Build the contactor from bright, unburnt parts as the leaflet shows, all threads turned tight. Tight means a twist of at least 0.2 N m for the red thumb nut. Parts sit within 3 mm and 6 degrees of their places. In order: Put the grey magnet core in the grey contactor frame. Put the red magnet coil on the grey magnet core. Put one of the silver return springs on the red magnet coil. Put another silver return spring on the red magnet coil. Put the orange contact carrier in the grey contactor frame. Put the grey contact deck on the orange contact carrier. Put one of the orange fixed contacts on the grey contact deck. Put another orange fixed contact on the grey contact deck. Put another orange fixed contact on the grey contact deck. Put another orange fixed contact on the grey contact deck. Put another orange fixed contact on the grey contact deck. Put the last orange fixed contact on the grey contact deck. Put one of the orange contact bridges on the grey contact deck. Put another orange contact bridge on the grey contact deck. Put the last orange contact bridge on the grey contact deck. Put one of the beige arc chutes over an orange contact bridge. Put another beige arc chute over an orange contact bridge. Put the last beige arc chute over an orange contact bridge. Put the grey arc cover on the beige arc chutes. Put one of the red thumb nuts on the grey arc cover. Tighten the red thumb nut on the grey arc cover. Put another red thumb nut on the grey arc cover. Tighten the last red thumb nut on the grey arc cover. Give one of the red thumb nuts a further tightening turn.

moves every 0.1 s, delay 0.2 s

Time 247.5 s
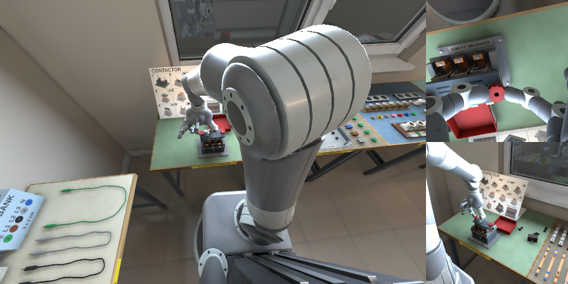C556 R486643358499600500405499532018t500478658i530603673m500519660r470603673e516524278 E497556

R501500500500550500500i500499500r500498500
R501500500500550500500r500497501e491502496
R501500500500551500500r500496502
R501500500500550500500i500498501
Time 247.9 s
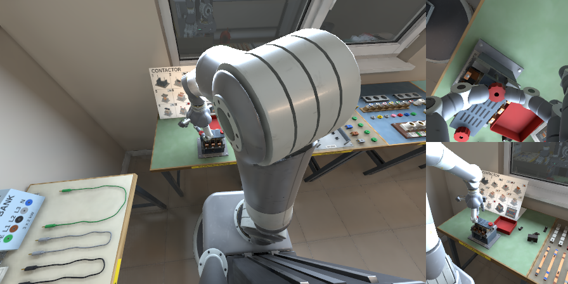C556 R486643359499600500456499590018t500478657i530599675m500519660r470598675e513525276 E497556

R501500500499551500500
R501500500499552500500e484504494
R501500500500547500500t500503499i500499500m500495498
R501500500501536500500t500501500i500501499m500499500
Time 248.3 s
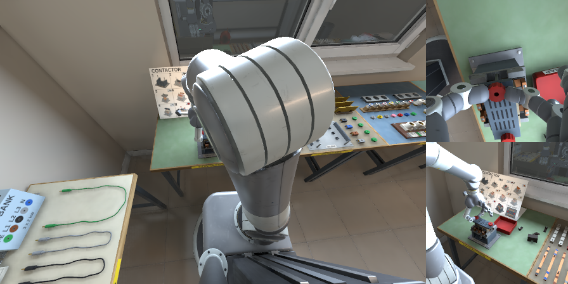C556 R486643358499600500533500594018t500477657i530597676m500519660r470595676e508526274 E497556

R501500500500513500500t500499500i500502499m500501500r500501500
R500500500500479500500t500497500m500503500
R500500500500456500500
R500500500500448500500
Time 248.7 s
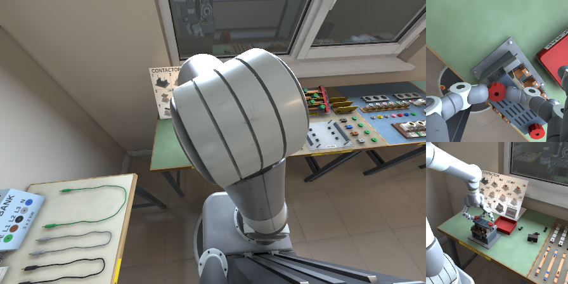C556 R486643359500600501548500588022t500476658i530599675m500521660r470596676e507526274 E497556

R499500500500447500500e510498506
R499499500500449500500i500507496m500501500r500508496
R500499500500450500500i500516490r500515491
R501500500500451500500i500516490r500516491
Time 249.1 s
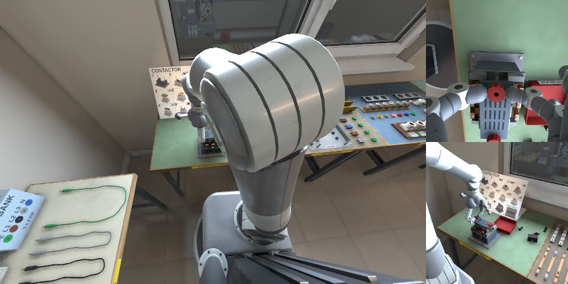C556 R486643359500600500471500596025t500474658i530600674m500522660r470597676e513525276 E497556

R500500500500451500500t500501500i500516489r500515490
R499500499500450500500i500511491r500513490
R500500500500450500500i500508493r500509492
R500500500500451500500r500508493e501500502
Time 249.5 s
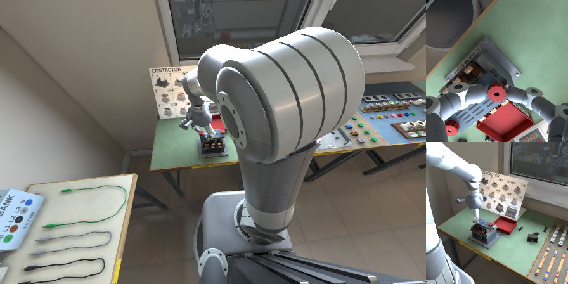C556 R486642358499600500412500548025t500474658i530621661m500523660r470616664e517524278 E497556

R500500500500451500500i500505496
R500500499500450500500
R501500500500450500500
R500500500500451500500i500504496
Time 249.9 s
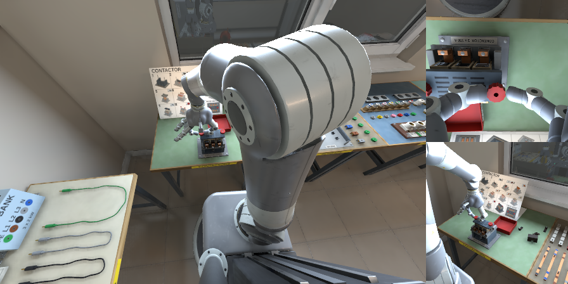C556 R486643358500600500404500473025t500475658i530621660m500523660r470624657e518524279 E497556

R499500500500451500500t500502500i500502498m500497500
R500499500500451500500t500505500m500495500
R501499500500451500500t500501500m500499500
R500500499500466500500t500505497i500500499m500492495r500497503
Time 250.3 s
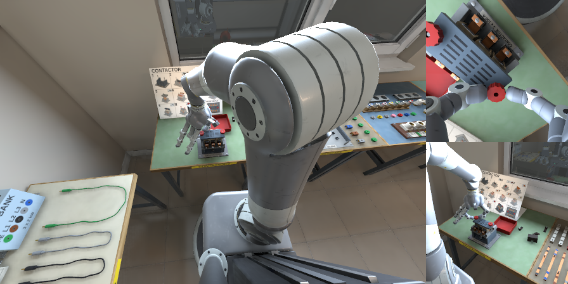C556 R486643358500600500449500414022t500476658i530622660m500521660r470624657e520524280 E497556

R500500499500486500500t500510495i500497503m500484491r500493506
Rt500512493i500493505m500481489
Rt500513494i500493505m500482491r500492506
Rt500512495i500492506m500484492r500492506
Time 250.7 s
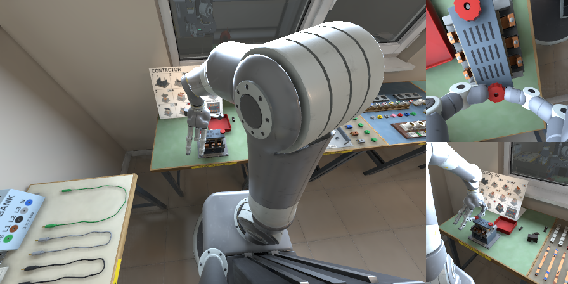C556 R486643358500600500479500402018t500477657i530617663m500518659r470619662e521524280 E497556

R500499500t500511495i500492505m500485493r500492506
R500499500500507500500t500510496i500492505m500486494r500492505e496500498
R500500500500525500500t500509496m500487494r500492505
R499500500500541500500t500508496i500493504m500488494r500492505
